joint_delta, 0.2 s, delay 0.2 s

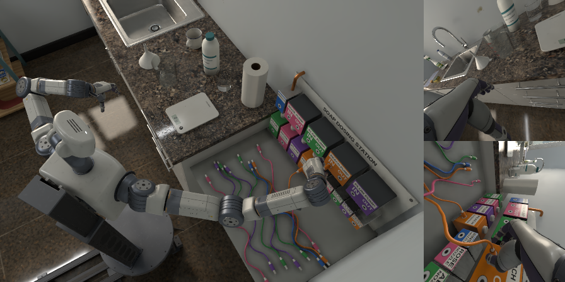R joints 60 70 12 45 68 -93 -119, 484 -787 228, 61 -47 -64, 54 83 -10, 15, tips 15 26 124, 15 68 125, 7 43 73, -10 40 64, -21 40 57. L joints 94 60 -59 140 81 -103 74, 400 199 202, 0 0 -100, -100 0 0, 96, tips 15 12 123, 21 -106 124, 4 -106 125, -13 -107 122, -28 -104 102. Torso joints 556. Base. Camera -152 -688 1375, 42 26 -87, 47 -88 -4

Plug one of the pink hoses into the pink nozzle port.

R493503506514503493510501t500500500i500502500m500500501r500500502l500500502 B500500500
